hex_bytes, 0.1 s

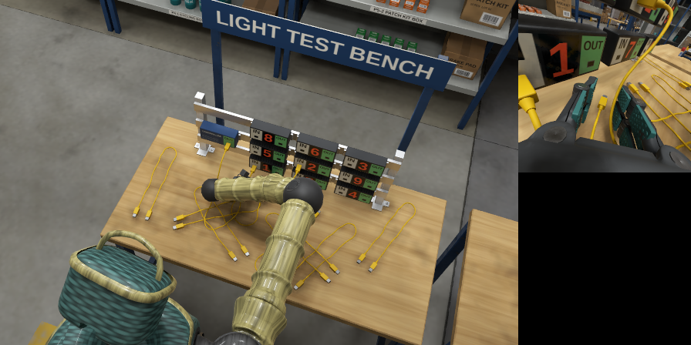R 91 1708 1028, 89 36 29, 30 1 -95, 36. Base. Camera 2591, 3 84 54, 100 -3 0

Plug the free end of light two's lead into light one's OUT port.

7D380F8367F67B1800ADE800800800
